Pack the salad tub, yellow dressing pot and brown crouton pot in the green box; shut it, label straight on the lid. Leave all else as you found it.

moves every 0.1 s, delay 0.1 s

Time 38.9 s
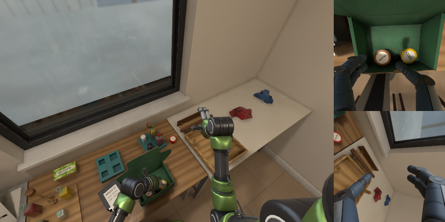C547 R543646375490542590496409542079t500451646i512547647m488547647e552657262 L477712307495599513592499539062t500522645i512443646m488443646e432654212

L491494495503504506500t500518500i500514500m500514500
L480488491506509511500t500530500i500505500m500506500
L465480484512516520500t500535500i500494500m500495500
L452474479516521526500t500532499i500483500m500483500
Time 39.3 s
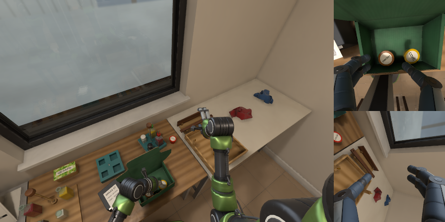C547 R543646375490542590496409542079t500451646i512547647m488547647e551657262 L474710305489598517594504534076t500543646i512450646m488450647e431653210

L443470476517525531500t500523500i500479501m500483501
L439469478516527534500
L436470484513529535500t500509500i500492500m500491500
L434473491509530536500m500494499
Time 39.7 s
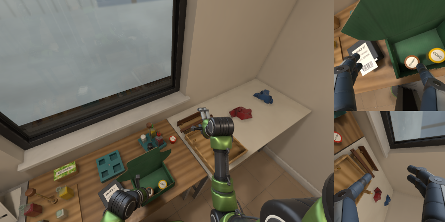C547 R543646375490542590496409542079t500451646i512547647m488547647e552657263 L456701299466585540594532511125t500571646i512427647m488431647e425647197

L432476500503531536500
L432480508497531536500
L433484517490530536500
L434489525483528536500
